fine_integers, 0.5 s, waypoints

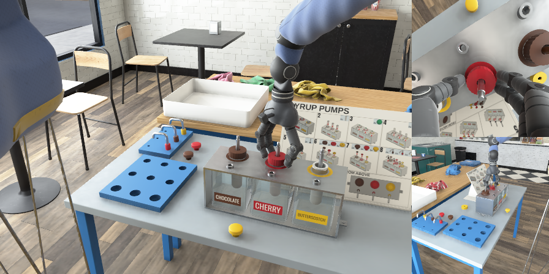R 525 -606 178, 0 0 -100, 65 76 0, 59, tips 0 -41 176, 15 40 178, -15 40 178. Base. Camera -485 -648 727, 87 23 -44, 24 -97 -2
52463,-60605,17788,-10875,-29428,38,5888,0,-4125,17633,1517,4040,17846,-1517,3986,17806,0,0,0

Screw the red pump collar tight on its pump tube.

52695,-60639,17773,3701,-31143,4,5911,0,-4098,17638,1517,4098,17851,-1517,4019,17810,0,-1,1
